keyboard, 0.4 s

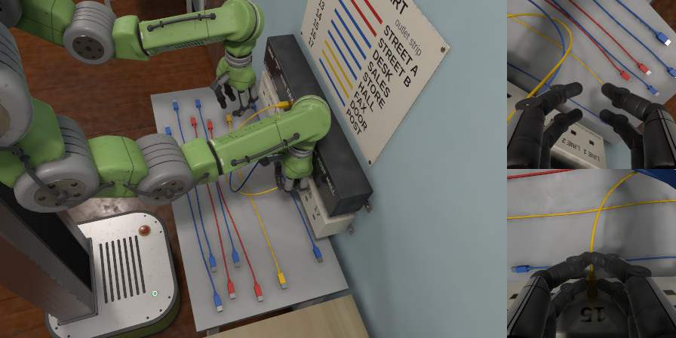R 163 808 483, -1 100 0, -28 0 96, 0, tips 18 -5 147, 18 4 146, -18 12 146, -18 -11 146. L 21 737 669, 0 100 0, -79 0 61, 21, tips 19 19 146, 18 -19 147, -18 -19 147, -18 18 147. Base. Camera 925, 8 84 54, 100 -10 0

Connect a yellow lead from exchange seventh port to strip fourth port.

R> a3 r6 z14 thumb 0 -45 23 index 0 56 35 middle 0 48 31 ring 0 -49 31 L> a1 f34 w18 q13 x1
